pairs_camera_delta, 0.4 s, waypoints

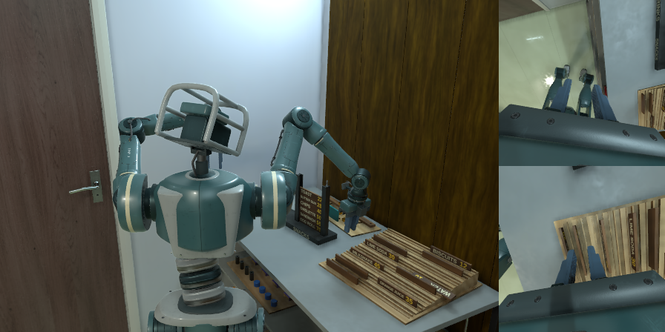R 375 230 1644, -8 89 46, 85 -18 49, 21. L -136 -1 1725, 1 95 32, 100 -2 1, 36. Base. Camera 918, -1 -95 -32

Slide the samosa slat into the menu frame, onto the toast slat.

R: position x=+7 y=+104 z=-6 rotation rx=-0.2 ry=+0.5 rz=+0.3 | L: position x=+0 y=+0 z=+0 | base forward=+0 left=+0 turn_left=+0.0
